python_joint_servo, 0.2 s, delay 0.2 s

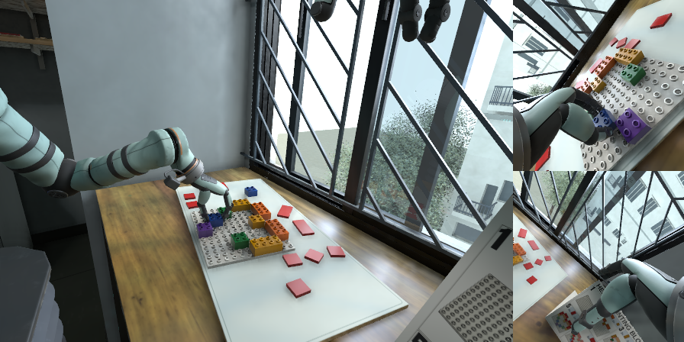R joints 128 79 -79 118 -119 102 -143, 469 -171 403, 0 0 -100, 100 0 0, 81, tips 13 -10 103, 18 89 104, 3 90 105. L joints 24 37 -17 121 55 -99 60, 488 216 38, 1 1 -100, -99 15 0, 25, tips 13 -21 104, 19 -59 105, 5 -59 105. Torso joints 188. Camera 296 -316 356, 46 82 -33, 88 -48 5
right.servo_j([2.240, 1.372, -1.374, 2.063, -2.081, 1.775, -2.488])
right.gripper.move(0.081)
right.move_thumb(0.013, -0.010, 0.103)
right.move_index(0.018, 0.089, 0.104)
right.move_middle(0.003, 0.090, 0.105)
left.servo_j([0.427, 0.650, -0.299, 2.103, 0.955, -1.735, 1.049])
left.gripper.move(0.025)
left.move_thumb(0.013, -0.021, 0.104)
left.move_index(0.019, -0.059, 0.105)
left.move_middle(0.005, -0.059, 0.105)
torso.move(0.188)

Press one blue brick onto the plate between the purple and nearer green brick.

right.servo_j([2.239, 1.367, -1.376, 2.056, -2.081, 1.774, -2.491])
left.servo_j([0.418, 0.644, -0.311, 2.075, 0.928, -1.699, 1.026])
left.gripper.move(0.010)
left.move_thumb(0.017, -0.053, 0.090)
left.move_index(0.018, -0.041, 0.099)
left.move_middle(0.004, -0.041, 0.098)
